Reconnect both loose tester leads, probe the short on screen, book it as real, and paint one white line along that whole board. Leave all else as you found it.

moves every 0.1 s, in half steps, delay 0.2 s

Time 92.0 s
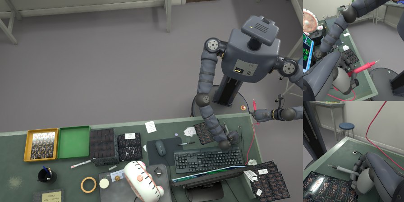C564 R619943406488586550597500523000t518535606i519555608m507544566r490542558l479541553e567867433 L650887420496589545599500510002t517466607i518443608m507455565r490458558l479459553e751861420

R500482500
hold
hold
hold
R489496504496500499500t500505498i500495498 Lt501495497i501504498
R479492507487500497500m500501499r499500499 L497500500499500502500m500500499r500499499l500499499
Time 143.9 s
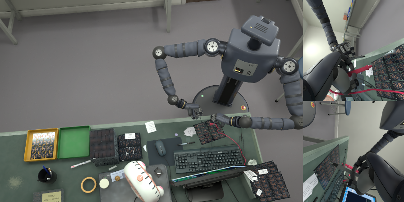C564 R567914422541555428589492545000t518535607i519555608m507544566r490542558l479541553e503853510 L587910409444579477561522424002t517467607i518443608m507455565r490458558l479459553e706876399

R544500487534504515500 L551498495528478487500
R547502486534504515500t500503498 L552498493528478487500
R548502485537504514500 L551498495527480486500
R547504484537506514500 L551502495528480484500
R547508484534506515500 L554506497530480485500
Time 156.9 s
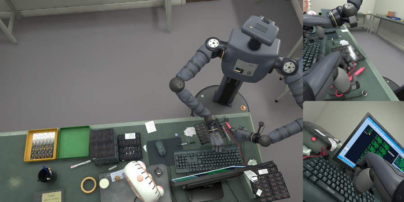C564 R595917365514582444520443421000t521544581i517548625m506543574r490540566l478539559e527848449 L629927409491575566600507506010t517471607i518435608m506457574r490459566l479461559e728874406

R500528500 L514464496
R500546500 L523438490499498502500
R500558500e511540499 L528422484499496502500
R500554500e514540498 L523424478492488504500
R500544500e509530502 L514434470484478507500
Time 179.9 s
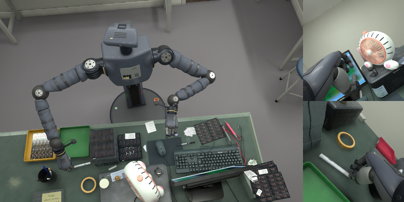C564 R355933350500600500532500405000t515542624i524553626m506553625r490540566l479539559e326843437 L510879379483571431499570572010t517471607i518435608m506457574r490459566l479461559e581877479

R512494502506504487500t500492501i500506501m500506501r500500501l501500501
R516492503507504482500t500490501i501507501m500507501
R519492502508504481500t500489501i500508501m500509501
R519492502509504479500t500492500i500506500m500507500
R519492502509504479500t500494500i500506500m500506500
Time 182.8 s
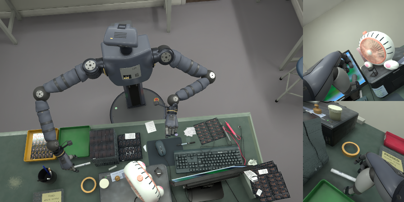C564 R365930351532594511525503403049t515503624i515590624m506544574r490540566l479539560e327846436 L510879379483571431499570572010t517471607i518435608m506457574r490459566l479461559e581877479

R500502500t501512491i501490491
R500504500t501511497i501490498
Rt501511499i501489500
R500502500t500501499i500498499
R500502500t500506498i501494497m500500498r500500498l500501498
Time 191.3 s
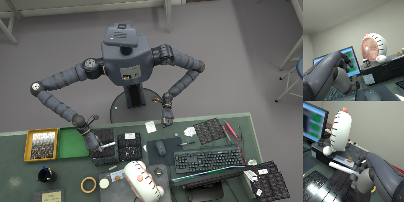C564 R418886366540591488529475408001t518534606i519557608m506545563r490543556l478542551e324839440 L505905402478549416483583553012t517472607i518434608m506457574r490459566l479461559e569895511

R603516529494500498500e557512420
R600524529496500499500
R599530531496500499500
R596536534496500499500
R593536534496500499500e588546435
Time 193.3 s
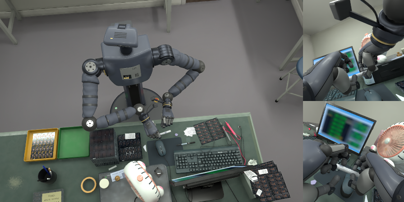C564 R500912392543587477529463412001t518534606i519557608m506545563r490543556l478542551e396869398 L505905402478549416483583553012t517472607i518434608m506457574r490459566l479461559e569895511

L501510486502490494500
L501512483502488491500
L502512481502486491500
L504512483502488494500
L503512484503492497500
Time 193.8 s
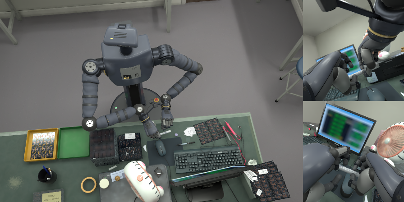C564 R500912392543587477529463412001t518534606i519557608m506545563r490543556l478542551e396869398 L506907398488551415482583553012t517472607i518434608m506457574r490459566l479461559e566899509

L505512484501496498500
L505510484
L506510487
L503506493
hold
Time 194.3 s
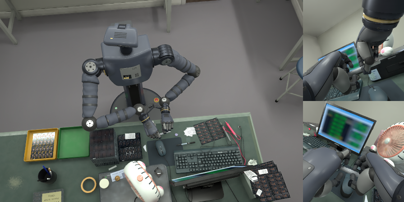C564 R500912392543587477529463412001t518534606i519557608m506545563r490543556l478542551e396869398 L507911394493552415482583553012t517472607i518434608m506457574r490459566l479461559e562903506

hold
Lt500496500i500504500
Lt500495500i500505500
hold
Li501505500
Li501505500
Lt501498500i501505500
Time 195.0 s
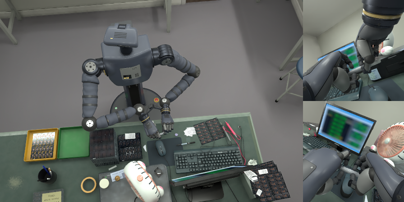C564 R500912392543587477529463412001t518534606i519557608m506545563r490543556l478542551e396869398 L508911393493553415482583553006t517468607i518438608m506457574r490459566l479461559e562903506

Lt500503500i500505500
Lt500501499i500501499
Lt500498498i500503498m501500499r500500499
Lt501494497i501505496m501500497r500500497l500500497
Lt501493497i501506496l501500497
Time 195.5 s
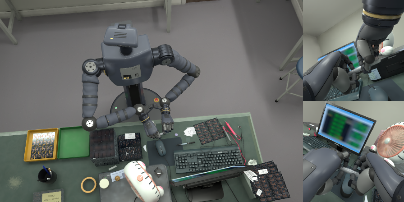C564 R500912392543587477529463412001t518534606i519557608m506545563r490543556l478542551e396869398 L508911393493553415482583553004t517469607i518443609m506457574r490459566l479461559e562903506

Li501506497m500500497r500500497
Lt500494498i501507497m500500497r500500497l501499498
Lm500500497l501499498
Lm500500497r500500497l500500498
Lm500500497r500500497l500500498
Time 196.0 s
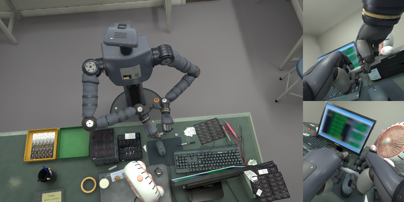C564 R500912392543587477529463412001t518534606i519557608m506545563r490543556l478542551e396869398 L508911393493553415482583553001t518466606i519443607m507457570r490459562l479461556e562903506

hold
Lm500500497r500499497l500499498
hold
hold
Rt501504498i500497498 Lm500499498r500499498l500499499
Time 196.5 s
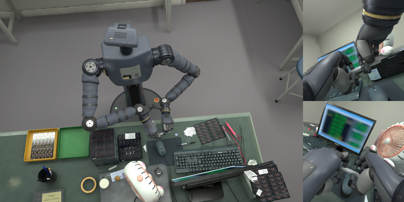C564 R500912392543587477529463412001t518534606i519557608m506545563r490543556l478542551e396869398 L508911393493553415482583553001t517466606i519444608m507457566r490459559l478460553e562903506

Rt499500500i500499500
Rt500498500i500502500
Rt500497500i500503500
Rt501496500i500504500
Rt500493501i499508500m500499503r500499502l500499501
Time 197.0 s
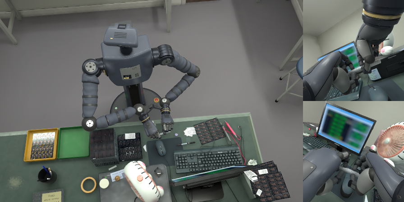C564 R500912392543587477529463412003t518533606i519558608m506545563r490543556l478542551e396869398 L508911393493553415482583553001t517466606i519444608m507456563r490458556l478458551e562903506

Rt500496500m500499507r500496504l501497503
Rt499498500i499505500m500498507r500499505l501498506
Ri499502500m500499507r500499503l501499504
Rm500500505r500501505l500500502
Rl500500502
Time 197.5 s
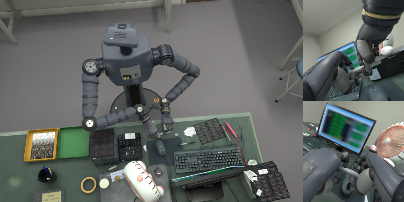C564 R500912392543587477529463412012t518527607i518566608m506543569r490541560l479540555e396869398 L508911393493553415482583553001t517466606i519444608m507456563r490458556l478458551e562903506

Rm500501502
Rr500500502
Rl500500502
Rr500499501
Rr500499501
R496492502l501500501
R488478506
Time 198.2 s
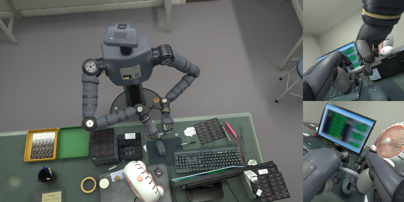C564 R500912392543587477529463412013t517527607i517567608m506544574r490541565l478540559e396869398 L508911393493553415482583553001t517466606i519444608m507456563r490458556l478458551e562903506

R481474505498498496500
R476480501494494488500
R476490498494492482500 L498500499
R477498497492490481500
R477500497491490480500e447508514
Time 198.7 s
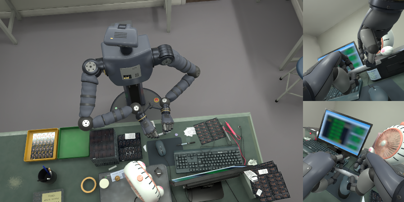C564 R496907392549584476529459414013t517527607i517567608m506544574r490540566l479540559e391868398 L508911393493552415482583553001t517466606i519444608m507456563r490458556l478458551e562903506

R477500497492490478500
R480500497492490481500
R483502496494492485500
R490500497496494489500
R496500499
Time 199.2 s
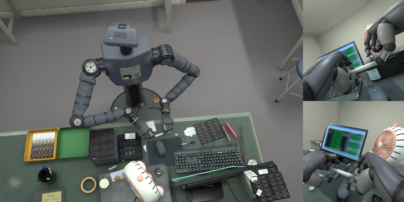C564 R491906391565572475528447420013t517527607i517567608m506544574r490540566l479540559e377871402 L507911393493553415482583553001t517466606i519444608m507456563r490458556l478458551e562903506

hold
hold
R491498498497502500500 L500498500504500501500
R481498495496502499500 L500498500510500503500
R479498494494502501500 L501494498516500505500
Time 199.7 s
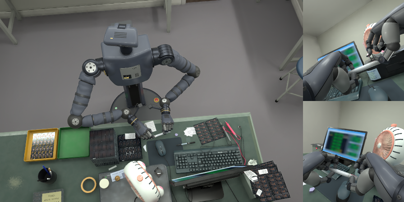C564 R490906391568569476528445421013t517527607i517567608m506544574r490540566l479540559e373872404 L507911393493553415481583553001t517466606i519444608m507456563r490458556l478458551e562903506

R481498495494502501500 L500492497521500509500
R485498496492504501500 L500492497525500510500
R487496497489506501500e496502502 L500494497525500510500e521484471
R493496499487504500500e502502501 L500494497525502510500
R498496499487504500500 L500494497525502510500
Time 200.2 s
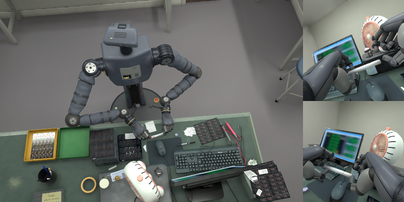C564 R485906389567568469526440424013t517527607i517567608m506544574r490540566l479540559e369873405 L507910393489567426476570567001t517466606i519444608m507456563r490458556l478458551e564901502

R502498501489504501500 L500494497525500510500
R506496502489504501500 L501494496525500510500
R512498504490504500500 L501494496525500510500
R515498507493504499500 L500494497525500510500
R518498507494504501500 L498496499519500508500
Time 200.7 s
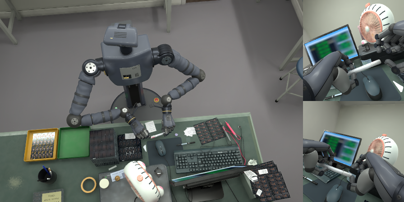C564 R485904389565564459523432430013t517527607i517567608m506544574r490540566l479540559e371874406 L507909392481581444471550581001t517466606i519444608m507456563r490458556l478458551e569897494

R518498507494502501500 L498498499513502506500
R512500504 L500498500
hold
hold
hold
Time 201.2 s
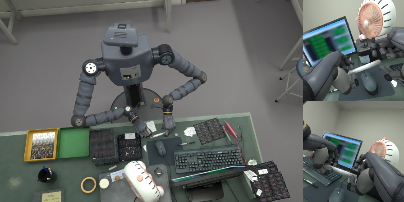C564 R489904390564562455522429433013t517527607i517567608m506544574r490540566l479540559e376878405 L507909393477586455469538587001t517466606i519444608m507456563r490458556l478458551e571894488

R501506493
R503512487e505498497
R504514485e505498497
R506514487e506502499
R504512488e504502501
R503510490e503502500
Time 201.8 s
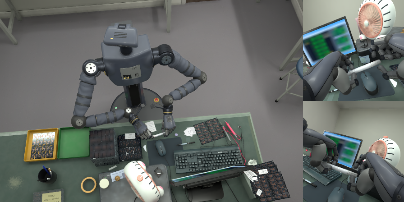C564 R489907388564563455522429433013t517527607i517567608m506544574r490540566l479540559e377877405 L507909393477586455469538587001t517466606i519444608m507456563r490458556l478458551e571894488

R501506496e503502500
hold
R500500500
hold
Rt500504500i500496500
Rt500505500i500495500
Ri501495500
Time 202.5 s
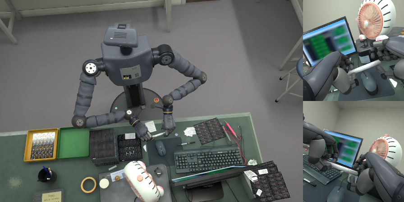C564 R490908386564562455522429433013t517527607i517567608m506544574r490540566l479540559e378878405 L507909393477586455469538587001t517466606i519444608m507456563r490458556l478458551e571894488

Ri501495500
Ri501495500
Rt500502500i500495500
Rt500503500i500495500
Rt500500499i500499499
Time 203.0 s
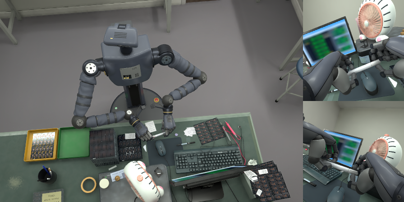C564 R490908386564563455522429433004t517532607i518560608m506544574r490540566l479540559e378878405 L507909393477586455469538587001t517466606i519444608m507456563r490458556l478458551e571894488

Rt501502497i501497497m500500499r500500499l500500499
Rt501505496i501494496m500500497r500500497l500500497
Rt501506497
Rt500506498i501493497m500500497r500500497
Rt500506498m500500497r500500497l501501498
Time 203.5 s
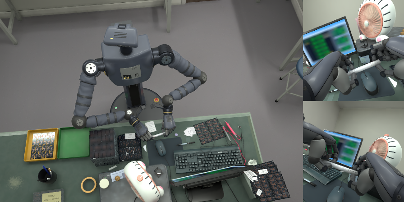C564 R490908386564562455522429433002t518533605i519557607m506544573r490540565l479540558e378878405 L507909393477586455469538587001t517466606i519444608m507456563r490458556l478458551e571894488

Rm500500497l501501498
Rt500507497i501493497m500500497r500500497l501501498
Rm500500497r500500497l500500498
hold
Rm500500497r500501497l500500498
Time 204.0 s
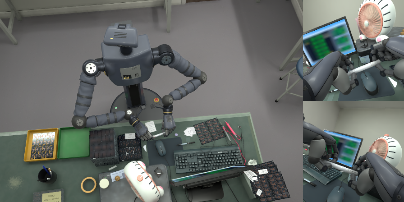C564 R490908386564562455522429433001t518534606i519556607m507544568r490540561l479541555e378878405 L507909393477586455469538587001t517466606i519444608m507456563r490458556l478458551e571894488

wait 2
Rm500501498r499501499l500501499 Lt501495497i501505497m500499500r500499500
Lt501496498i501505498
L500500500500500503500i501504498
Rr500502499l500500499 L498500499498502506500t500497498
L498500499497504510500m500500501
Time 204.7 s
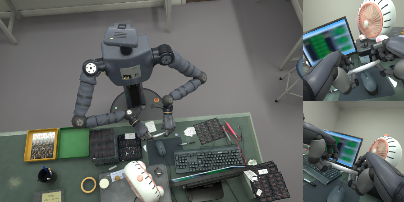C564 R490908386564562455522429433001t518534606i519556608m507545563r490542557l478542552e378878405 L507909393476586455469538587002t518466606i519443608m507455563r490457556l478458551e571894488

L498500499494506513500i500503498r500500501
L498502499495506516500t500498499i500503499m500501502l501500501
L496500499495508516500t500499499i500502499m500501502r500501502l501501502
L496500499495508516500m500501503r500501502
L496500499494506513500r500501502l500501502e507490513
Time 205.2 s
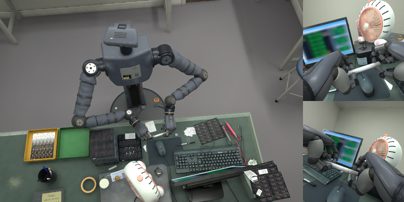C564 R490908386564562455522429433001t517534606i519556608m507545563r490543556l478541551e378878405 L506909392465581453469537587001t517466606i518443608m507455564r490457557l478458552e572893492

L497500500495504509500i501503498m500500502
L497500500498502506500
hold
hold
Rt501508496i501492495 Lr500500501
